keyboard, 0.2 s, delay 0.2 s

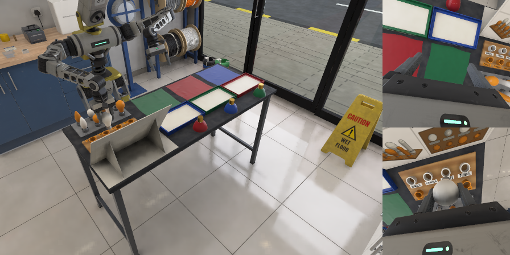R -434 789 1018, -1 100 0, -75 0 -66, 54. L -183 701 1436, 32 88 -36, -75 0 -66, 110. Base. Camera 967, 0 64 77, 100 0 0

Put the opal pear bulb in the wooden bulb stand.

R> f20 s1 x5
